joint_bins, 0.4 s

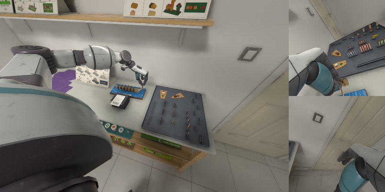R joints 109 56 -51 119 -108 102 -127, 648 -246 496, 0 0 -100, 100 0 0, 119, tips 21 -14 152, 30 130 154, 6 130 155. L joints 51 88 -41 95 121 -47 -54, 616 560 144, 5 -7 -100, -72 69 -9, 0, tips 21 -47 153, 25 -66 155, 9 -55 81. Torso joints 474. Base. Head 48 44. Camera 175 60 639, 49 53 -69, 74 -68 0

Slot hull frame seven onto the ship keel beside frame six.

128 128 128 128 128 128 128 255 128 128 128 128 128 128 128 128 128 121 127 127 104 147 121 97 0 128 128 128 128 128 128 128 128 128 128 128 128 128 128 128
